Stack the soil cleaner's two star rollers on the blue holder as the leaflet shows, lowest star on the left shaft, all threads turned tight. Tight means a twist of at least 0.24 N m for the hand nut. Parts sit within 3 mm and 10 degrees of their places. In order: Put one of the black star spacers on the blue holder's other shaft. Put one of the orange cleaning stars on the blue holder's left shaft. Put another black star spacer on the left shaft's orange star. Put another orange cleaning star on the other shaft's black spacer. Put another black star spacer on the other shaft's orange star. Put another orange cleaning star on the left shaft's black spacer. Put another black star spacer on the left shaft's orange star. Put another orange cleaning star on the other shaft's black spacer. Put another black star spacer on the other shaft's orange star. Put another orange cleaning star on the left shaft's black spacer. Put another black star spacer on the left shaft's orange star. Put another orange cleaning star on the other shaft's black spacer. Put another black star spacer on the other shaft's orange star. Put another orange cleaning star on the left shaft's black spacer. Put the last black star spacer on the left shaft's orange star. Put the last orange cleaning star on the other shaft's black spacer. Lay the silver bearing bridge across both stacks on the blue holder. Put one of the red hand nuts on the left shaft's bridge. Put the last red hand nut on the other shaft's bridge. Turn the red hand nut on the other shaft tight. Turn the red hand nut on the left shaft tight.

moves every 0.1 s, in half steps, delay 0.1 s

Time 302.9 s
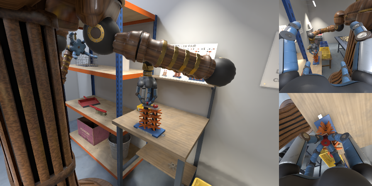C516 R514578458501600500593499464031t500475677i526499678m500526678r475500678e575515375 L398490503572496431447432449195t500610679i610500679m500390679r390500679e331580498

R499500498500450500500t500497500i503500500m500503500e507478501
R499498498500420500500i503500500r498500500
R498498496500408500500t500498501m500502500r497500500e508466503
R500498496500406500500i502501501r497500501
R501498497500406500500e506466504
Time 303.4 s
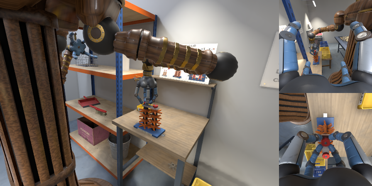C516 R514578458501600500597499526039t500471678i530499678m500529678r471500678e576507376 L398490503572496431447432449195t500610679i610500679m500390679r390500679e331580498

R499498498501406502500
R499500498500406500500t500499500m500501500e504470505
R501500497500406500500
R499498498500406500500
R499498498500406500500e502472508
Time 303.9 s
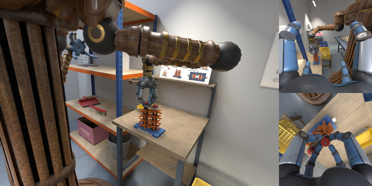C516 R514578458501600500539500592041t500469678i531500679m500530678r470500679e577499377 L398490503572496431447432449195t500610679i610500679m500390679r390500679e331580498

R499498498500406500500
R501498497500406500500e500470509
R498500496500406500500
R498498496500406500500
R499498498500406500500e500472509
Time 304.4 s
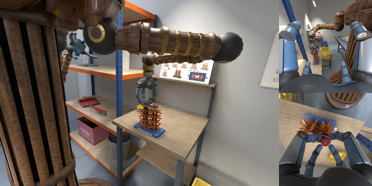C516 R514578458501600500459500591041t500469678i531500679m500531678r470500679e578493378 L398490503573496431447432449195t500610679i610500679m500390679r390500679e331580498

R501498497500406500500
R499500498500406500500
R501500497500406500500e499476507
R499498498500406500500
R498498496500406500500
